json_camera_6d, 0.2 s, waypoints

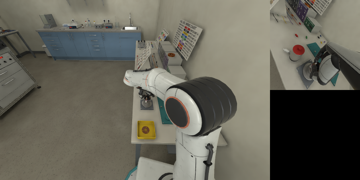R 97 53 813, 3 71 70, 88 -35 32, 6, tips 24 46 154, 26 83 157, 10 64 90, -14 60 80, -31 59 73. Camera 682, 0 -73 -68
{"arm": {"position": [0.097, 0.053, 0.813], "rotation": [-0.475, -0.605, 0.639, 0.879, -0.354, 0.318], "gripper": 0.006, "thumb": [0.024, 0.046, 0.154], "index": [0.026, 0.083, 0.157], "middle": [0.010, 0.064, 0.090], "ring": [-0.014, 0.060, 0.080], "little": [-0.031, 0.059, 0.073]}}

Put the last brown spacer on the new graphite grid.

{"arm": {"position": [0.097, 0.053, 0.813], "rotation": [-0.475, -0.605, 0.639, 0.879, -0.354, 0.318], "gripper": 0.018, "thumb": [0.024, 0.038, 0.155], "index": [0.024, 0.092, 0.157], "middle": [0.009, 0.063, 0.099], "ring": [-0.014, 0.058, 0.087], "little": [-0.030, 0.057, 0.079]}}
